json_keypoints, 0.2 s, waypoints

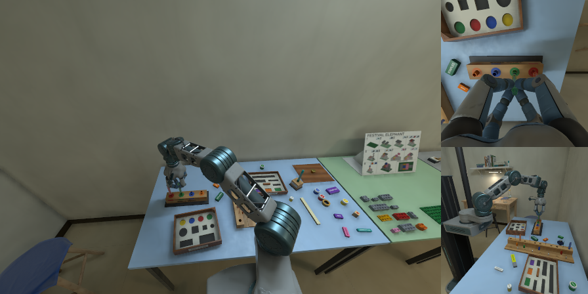R 561 348 906, 0 0 -100, 71 71 0, 7, tips 0 -14 156, 14 0 157, 0 12 157, -12 0 157. Base. Camera 26 157 1570, 79 -6 -61, -8 -100 0
{"arm": {"points": [561.0, 347.4, 1026.4, 551.3, 338.2, 906.4, 570.3, 357.1, 906.4], "thumb": [0.0, -13.7, 156.2], "index": [14.3, 0.0, 156.6], "middle": [0.0, 12.1, 156.7], "ring": [-11.7, 0.0, 156.8]}, "base": [0.0, 0.0, 0.000]}

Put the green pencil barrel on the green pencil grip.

{"arm": {"points": [561.0, 348.0, 1020.5, 553.9, 341.4, 900.5, 568.0, 355.5, 900.5], "thumb": [0.0, -1.5, 149.4], "index": [-7.6, -1.0, 142.8], "middle": [2.0, -7.8, 143.9], "ring": [7.4, -1.0, 144.8]}}
